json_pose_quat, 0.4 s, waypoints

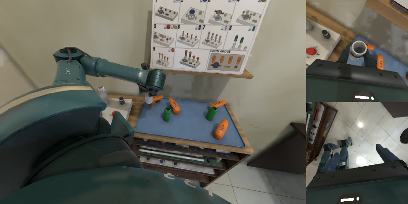R 283 -361 257, 0 0 -100, 0 -100 0, 110. L 375 440 201, 35 65 -67, 88 -47 1, 40. Base. Head 49 41. Camera 84 64 530, 49 57 -66, 76 -65 0
{"right": {"position": [0.283, -0.361, 0.257], "rotation": [0.001, -1.000, 0.000, 0.000], "gripper": 0.110}, "left": {"position": [0.375, 0.440, 0.201], "rotation": [0.207, -0.782, -0.473, -0.348], "gripper": 0.040}, "base": [0.000, 0.000, 0.000], "head": [0.862, 0.720]}

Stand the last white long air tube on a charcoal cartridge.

{"right": {"position": [0.282, -0.361, 0.257], "rotation": [0.000, -1.000, 0.000, 0.000]}, "left": {"position": [0.290, 0.565, 0.197], "rotation": [0.232, -0.739, -0.546, -0.319], "gripper": 0.031}, "head": [0.860, 0.720]}
